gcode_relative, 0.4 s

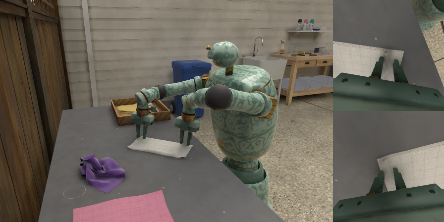R 604 -81 27, 10 1 -100, -74 67 -7, 26. L 416 63 27, 11 0 -99, -68 73 -7, 26. Base. Camera 850 1027 563, -31 -89 -33, -94 33 0

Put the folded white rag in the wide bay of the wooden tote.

T1 G91 G1 X6.2 Y-5.4 Z6.0 A0.0 B0.1 C0.0 S36.7
T2 G91 G1 X-5.9 Y5.7 Z5.8 A-0.1 B0.3 C-0.3 S36.8
